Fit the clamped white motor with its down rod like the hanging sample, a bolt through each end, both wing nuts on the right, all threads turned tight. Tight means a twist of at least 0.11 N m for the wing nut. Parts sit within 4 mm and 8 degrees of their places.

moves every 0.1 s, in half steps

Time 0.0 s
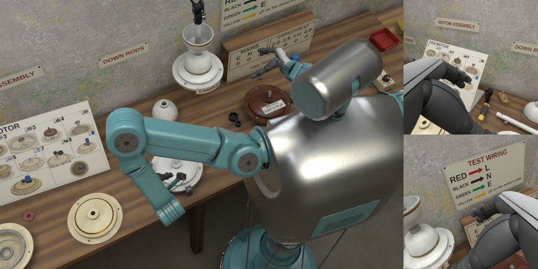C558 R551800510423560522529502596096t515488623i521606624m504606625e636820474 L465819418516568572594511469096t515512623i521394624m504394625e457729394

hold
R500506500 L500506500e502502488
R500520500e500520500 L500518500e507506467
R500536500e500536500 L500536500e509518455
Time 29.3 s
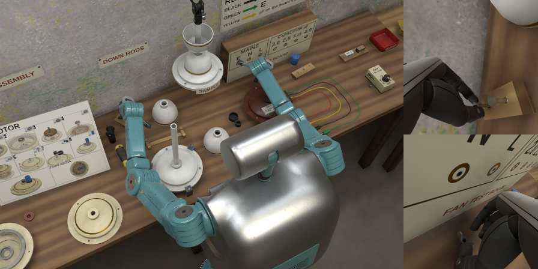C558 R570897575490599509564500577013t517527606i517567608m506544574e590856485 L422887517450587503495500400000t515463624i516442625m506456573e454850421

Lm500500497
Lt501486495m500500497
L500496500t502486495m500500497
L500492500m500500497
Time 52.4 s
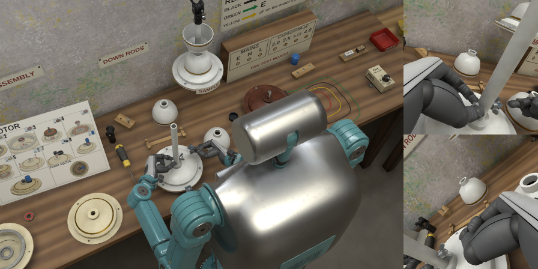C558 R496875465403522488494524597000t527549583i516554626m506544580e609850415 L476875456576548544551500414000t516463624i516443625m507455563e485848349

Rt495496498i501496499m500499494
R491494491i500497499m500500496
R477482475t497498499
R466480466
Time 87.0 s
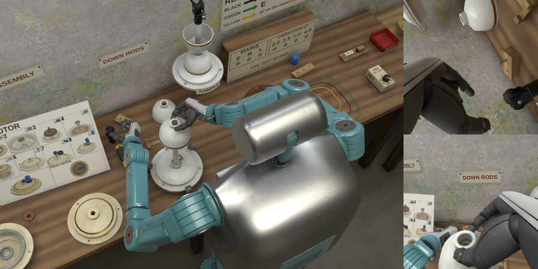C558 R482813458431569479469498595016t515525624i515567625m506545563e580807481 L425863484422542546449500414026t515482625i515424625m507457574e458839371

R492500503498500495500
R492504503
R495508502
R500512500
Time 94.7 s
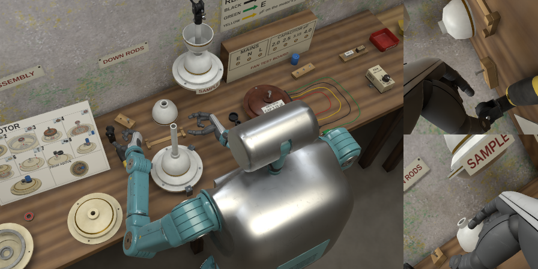C558 R494872494401516504504500600033t515513625i515580625m506543574e599864426 L425881484422542546449500414026t515482625i515424625m507457574e455853370

R500532500e489544483 L500532500e489538499
R498518499502500501500e488536485 L500518500e488530498
R500506500e491518486
hold
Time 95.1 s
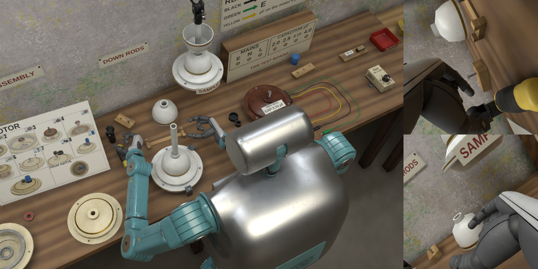C558 R494876494401516504504499600033t515513625i515580625m506543574e597872423 L425885484422542546449500414026t515482625i515424625m507457574e453859370

hold
hold
hold
R494504512499502502500 L498502504
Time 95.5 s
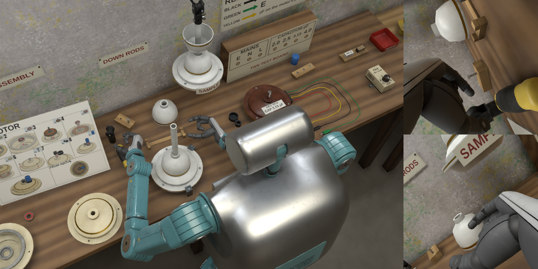C558 R494876494401516504504499600033t515513625i515580625m506543574e596871423 L425885484422542546449500414026t515482625i515424625m507457574e453858370

R488506528498502504500 L496504507499500497500
R480510551499504506500 L493506514
R475512570501504507500 L489508517497500496500
R468510583 L488508519498502495500
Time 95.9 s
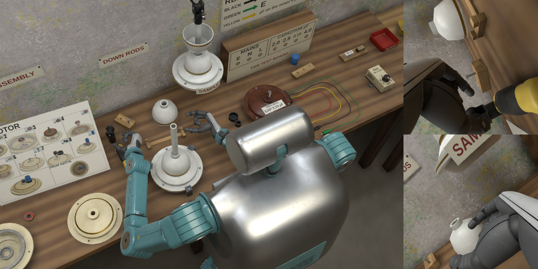C558 R490878504401512506506500600033t515513625i515580625m506543574e590870430 L424886486423544545449500414026t515482625i515424625m507457574e452858373

R463508589500502500500 L487508516498502495500
R457504583498500495500 L491508513497500496500
R454502571498498490500 L494504511
R462502552498496490500
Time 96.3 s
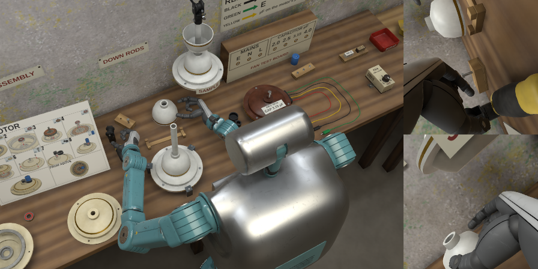C558 R481879521401514506506500600033t515513625i515580625m506543574e580863447 L422887489424547545449500414026t515482625i515424625m507457574e451856376

R474502534499498493500
R487500516
L498500499
hold
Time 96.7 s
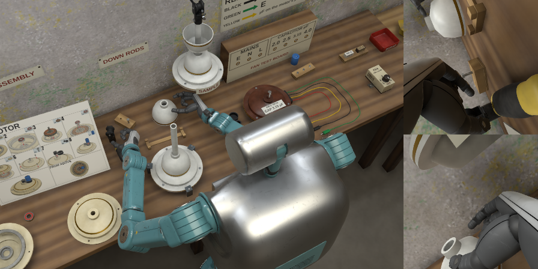C558 R478879525402517505505500600033t515513625i515580625m506543574e577859453 L422887489424547545449500414026t515482625i515424625m507457574e451856376

hold
hold
R489502499 L494504503
R479504501 L486508509
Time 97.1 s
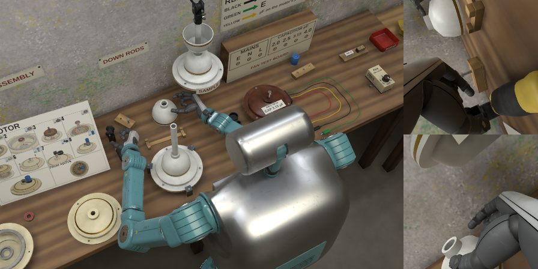C558 R476879525402517505505500600033t515513625i515580625m506543574e576859452 L421888490424547545449500414026t515482625i515424625m507457574e451856377

R465506502 L479514514
R459508501 L474516516
R462506500 L475514514
R473504500 L481510510
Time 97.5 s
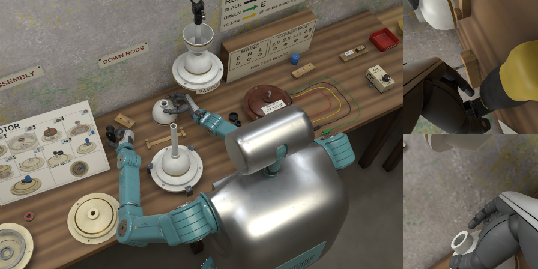C558 R469881526402517505505500600033t515513625i515580625m506543574e567854454 L416891493424547545449500414026t515482625i515424625m507457574e450854381

R487502500 L490506506
hold
hold
Rt500503500i500497500 Lt500496500i500503500
Rt500505500i500495500 Lt500494500i500505500
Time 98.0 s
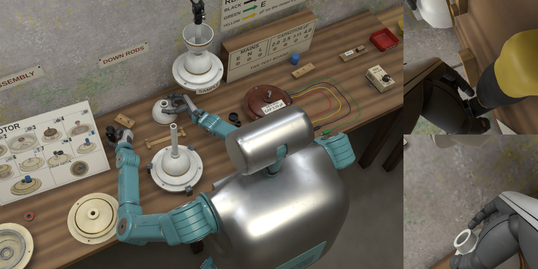C558 R468881526402517505505500600031t515515625i515579625m506543574e564852454 L415891493424547545449500414024t515480625i515426625m507457574e449854382

Lt500494500i500505500
Rt500504500i500495500 Lt500495500i500505500
Rt500504500i500495500 Lt500496500i500505500
Rt500504500 Lt500496500i500505500
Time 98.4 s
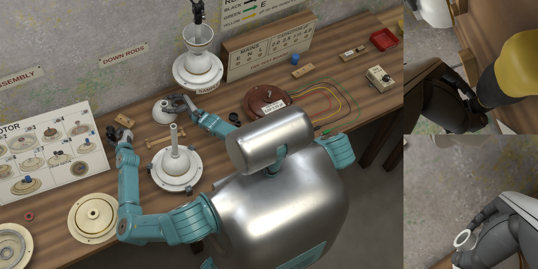C558 R468881526402517505505500600023t516520625i515572625m506543574e565852454 L415891493424547545449500414015t515475625i515432625m507457574e449854382

Rt500505500i500496500 Lt500495500i500505500
Rt500505500i500496500 Lt500495500i500505500
Rt500505500i500496500 Lt500499499i500502499
Rt500501500i500499500 Lt500493498i501508498m500500499
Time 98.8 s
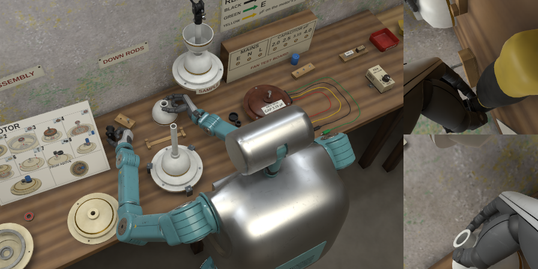C558 R468881526402517505505500600018t516524625i515570626m506543574e565852454 L415891493424547545449500414012t515473625i515434626m507457574e449854382

Rt500507498i501494498m500500499 Lt501486496i502513496m500500497
Rt500513497i501487497m500500497 Lt501482495i502516495
Rt501517495i502484495 Lm500500497
Ri502484496m500500497 Li502516495m500500497
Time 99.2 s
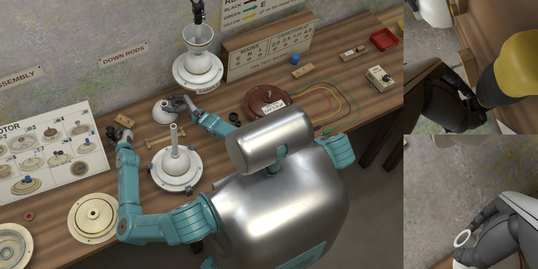C558 R468881526402517505505500600015t516525624i516568625m506543572e565852454 L415891493424547545449500414010t516471624i515435625m507456570e449854382

Rt501517496i502484496m500500497 Lm500500497
Rm500500497 Lm500500497
Rm500500497
Lm500500497
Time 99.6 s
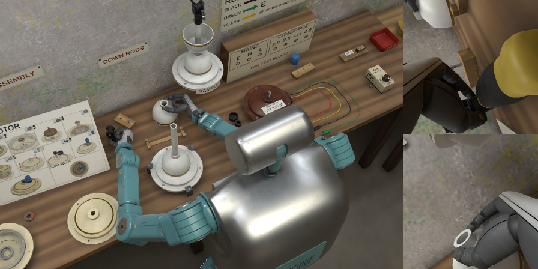C558 R468881526402517505505500600015t516525624i516568625m506543568e565852454 L415891493424547545449500414010t516471624i515435625m507456567e449854382

Rm500500497
L500498500m500500497
R500496500m500500497 L502494501
R500488500 L500484500
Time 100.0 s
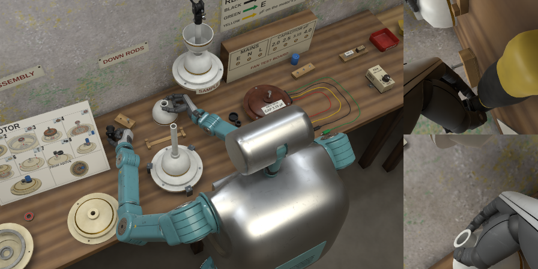C558 R468881526402517505505500600015t515525624i515568625m506543565e565852454 L415891493424547545449500414010t516471624i515435625m507456564e449853382

R500478500 L500472500m500499499
R500472500m500501499 L500466500
R500472500 L500466500
R500484500 L500478500
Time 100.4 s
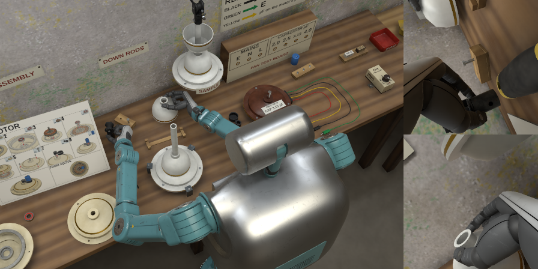C558 R468875526402517505505500600016t515525624i515568625m506544563e566854453 L415884493424547545449500414011t516471624i515435625m507455563e447852381

R500494500
hold
hold
hold
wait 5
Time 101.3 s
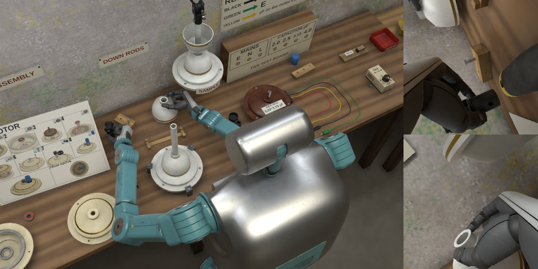C558 R468875526402517505505500600016t515525624i515568625m506544563e567854453 L415884493424547545449500414011t516471624i515435625m507455563e446851381

hold
Re497500494
Re495502493
Re494502490
Re492500489
Re488500485
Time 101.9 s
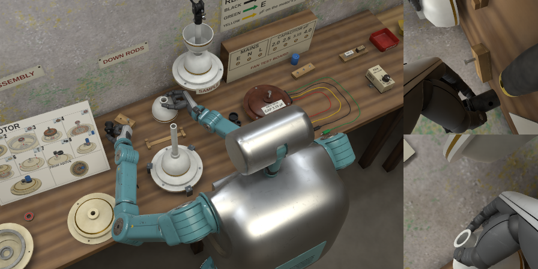C558 R468875526402517505505500600016t515525624i515568625m506544563e567854453 L415884493424547545449500414011t516471624i515435625m507455563e446851381

R503498495503500499500e490506479 L503498499
R507496483507500499500e502514474 L504492497498502499500
R511492465518498500500e525526474 L506486497498504499500
R520490445529498501500e557536487 L509476496498506499500
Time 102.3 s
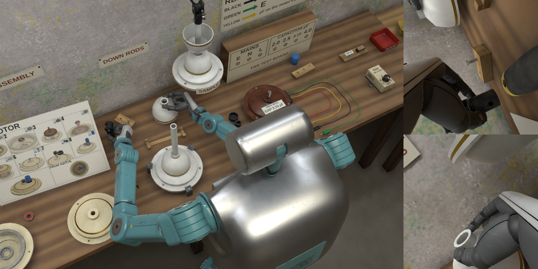C558 R468874522402517505504495600016t515525624i515568625m506544563e568857450 L416882493425548546448499415011t516471624i515435625m507455563e445850380

R524490431533500501500e576536501 L513468493496510498500
R526490419538500501500 L515456492495514497500
R528490415538498504500 L520448488493516496500t500483495i503517495
R524482423539496507500 L523440485493518496500
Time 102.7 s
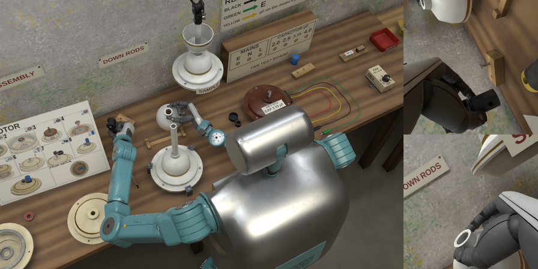C558 R474872508401514510505469595016t515525624i515568625m506544563e582863448 L419874491430550551440497420011t515471624i515435625m507455563e438843377

R523480429540498505500 L526438484493520496500
R521478434540498505500 L525436482493520496500
R521476439539498507500 L527436478493520496500
R518474444539498507500t503517496m500501499 L528436476495522497500
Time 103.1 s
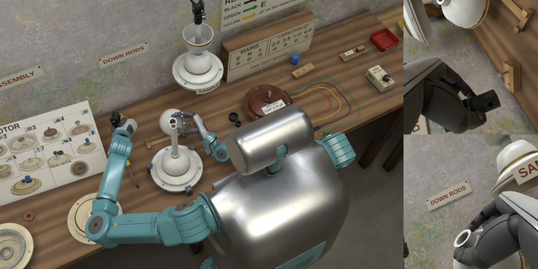C558 R478867494401507512506444582016t515525624i515568625m506544563e590866447 L425861488439555557429495429011t515471624i516435625m507455563e430832373

R517472450539500507500 L526436475496524498500
R515470454539500507500 L525436473496524498500
R515466458539500507500 L526438471496524498500
R514462464538500509500 L526440468498524499500
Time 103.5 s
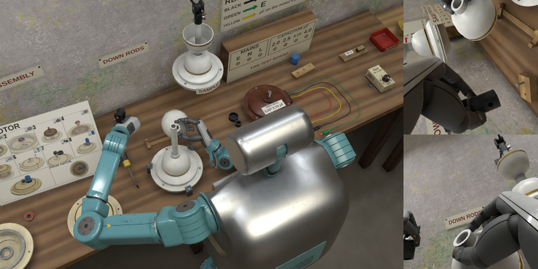C558 R482860483401499513509423563016t517525625i515568625m506545562e594866448 L432848482450557565418494443011t515471624i516435625m507455563e424821368

R513462471538502509500t500517495 L525442465500524500500
R510458476538502509500 L525444461502524501500
R507456481538502509500 L526446459502526501500
R507452486538504509500 L524448458502526501500
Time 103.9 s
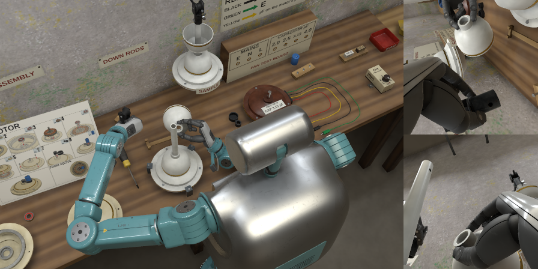C558 R484851478401490513515409539016t517526624i515568625m506545562e595865451 L437836474462556573409494458011t515471624i516435625m507455563e422814361

R506452489538504509500 L522450457504526502500
R504450493540504510500 L521450455504526502500
R503450495538504509500e492480537 L522450453504526502500
R503450499538506509500 L520452452504524502500
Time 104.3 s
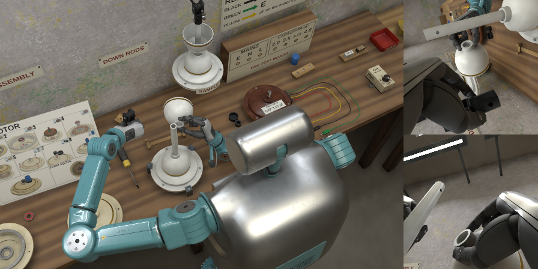C558 R485841476403480512521403512016t517525624i515568625m506545562e594862457 L443826465476554581403493476011t515471624i516435625m507455563e422808353

R502450501538506509500 L519452454504524500500
R499450502538504509500 L518450453505524498500
R499450502538504509500 L517450455506524497500
R499452502537506506500t499516496 L514450455505524496500
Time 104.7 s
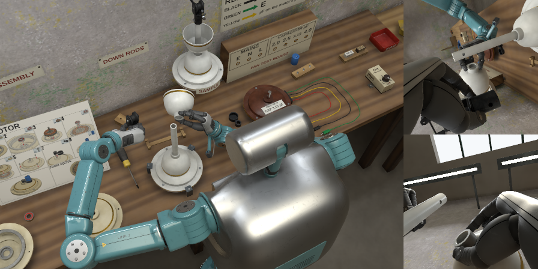C558 R485830476405471508527405484016t517525624i515568625m506545562e592857464 L447815455490550586400494492011t515471624i516435625m507455563e423802346

R499456502537506506500 L513452457505522496500
R497458501538506504500 L511454461505520494500t502484495
R496460498538506504500 L509460466504516493500
R496464495539504502500 L507468474503512495500
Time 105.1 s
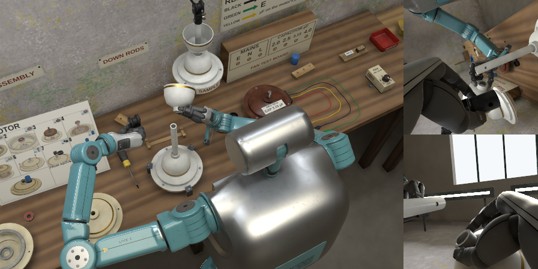C558 R485821476406466504529414457016t516525624i515568625m506545562e591851471 L450806447505548588400498506011t515471624i516435625m507455563e424798341

R497468494539504502500 L505478482502510496500
R497470492540504501500 L502484488502506496500
R497474489540502501500 L501490494501504498500
R497478485540502501500
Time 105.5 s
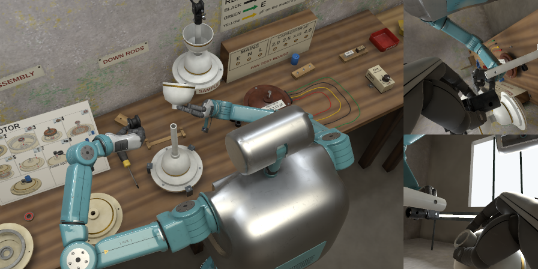C558 R484814474406465496529431434016t516525624i515568625m506545562e590844478 L451802444510547588401500511011t515471624i516435625m507455563e424796339

R498482483538502500500
R498482481539502498500 L500500500
R498486478539500498500
R497490476539498498500
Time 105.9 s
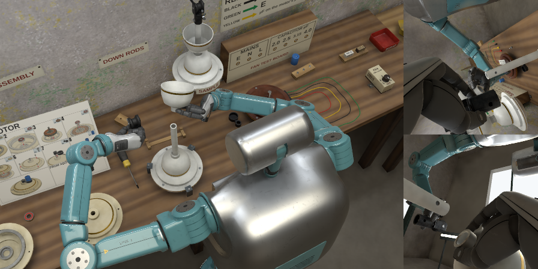C558 R484811470406468488527452416016t516525624i515568625m506545562e591836483 L451802444510547588401500512011t515471624i516435625m507455563e424797340

R496492473539498495500
R495494470539498495500
R497496471539498498500
R497498471539496498500
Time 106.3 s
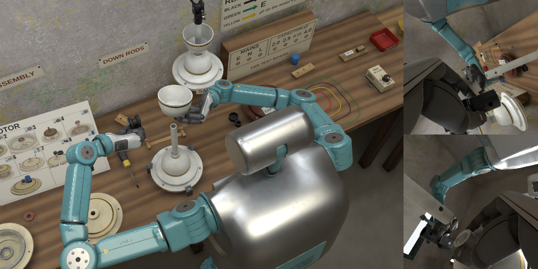C558 R483810464406475478528477407016t515525624i515568625m506545562e591828488 L451802444510547588401500512011t515471624i516435625m507455563e424797339

R496504473536496496500
R496512478529496497500
R497520485522496498500
R497520492513498498500
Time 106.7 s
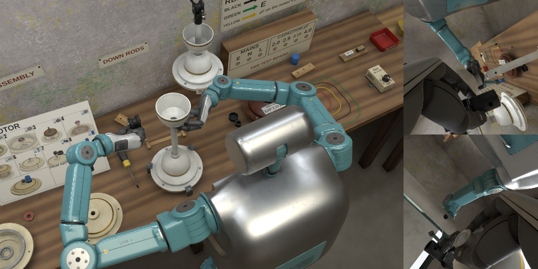C558 R482813459406482471530497405016t515525624i515568625m506545562e590822490 L451802444510547588401500512011t515471624i516435625m507455563e424797339

R499516497
R501508498
hold
hold
